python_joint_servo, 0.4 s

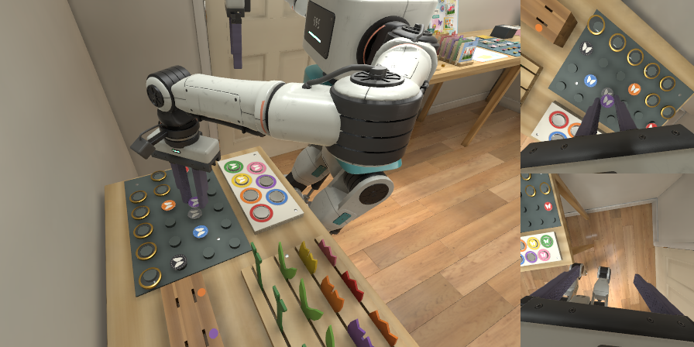R joints 116 40 -88 117 -64 97 -101, 348 -134 1030, 0 0 -100, 0 -100 0, 128. L joints 96 54 -102 98 -88 82 -75, 480 296 855, 1 0 -100, 88 -47 1, 32. Torso joints 310. Base. Camera 398 703 1285, -12 -74 -67, -99 14 2
right.servo_j([2.023, 0.692, -1.541, 2.045, -1.112, 1.687, -1.755])
right.gripper.move(0.128)
left.servo_j([1.682, 0.949, -1.783, 1.703, -1.529, 1.438, -1.316])
left.gripper.move(0.032)
torso.move(0.310)
base.move(0.000, 0.000, 0.000)

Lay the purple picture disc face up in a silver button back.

right.servo_j([2.025, 0.691, -1.540, 2.043, -1.110, 1.689, -1.756])
left.servo_j([1.693, 1.054, -1.782, 2.093, -1.568, 1.451, -1.028])
left.gripper.move(0.028)
torso.move(0.309)
